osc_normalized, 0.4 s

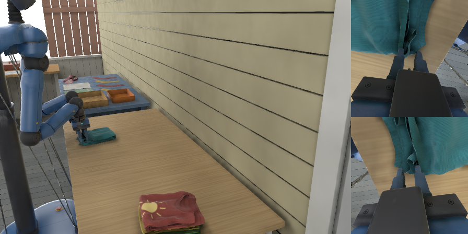R 271 -97 44, 7 5 -100, 100 -4 7, 24. L 275 41 44, 7 -6 -100, -100 3 -7, 24. Base. Camera -13 -1864 753, 43 84 -33, 89 -46 -3

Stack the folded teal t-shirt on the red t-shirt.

[-0.050, -0.004, -0.004, 0.012, 0.044, -0.002, 0.50, -0.049, 0.001, -0.004, 0.014, 0.042, -0.007, 0.48, 0.000, 0.000, 0.000]
